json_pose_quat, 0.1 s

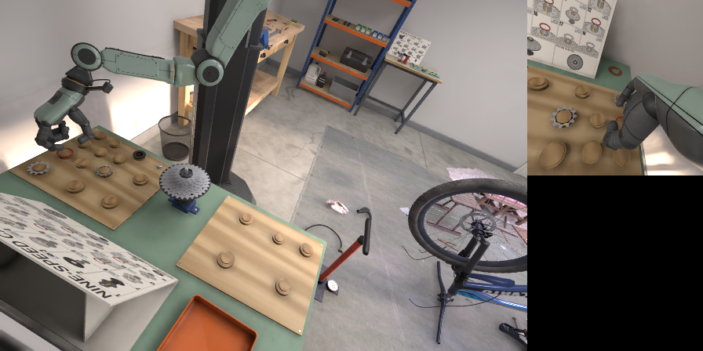R 194 -583 53, 21 9 -97, 44 -90 2, 22, tips 22 28 128, 23 85 129, 8 52 89, -13 48 79. Base. Camera 900 -448 637, -56 48 -68, 43 87 26
{"arm": {"position": [0.194, -0.583, 0.053], "rotation": [0.018, -0.967, -0.226, -0.114], "gripper": 0.022, "thumb": [0.022, 0.028, 0.128], "index": [0.023, 0.085, 0.129], "middle": [0.008, 0.052, 0.089], "ring": [-0.013, 0.048, 0.079]}, "base": [0.000, 0.000, 0.000]}

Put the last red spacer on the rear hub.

{"arm": {"position": [0.173, -0.605, 0.036], "rotation": [0.012, -0.968, -0.226, -0.107], "gripper": 0.025, "thumb": [0.022, 0.025, 0.129], "index": [0.022, 0.087, 0.130], "ring": [-0.013, 0.048, 0.081]}}
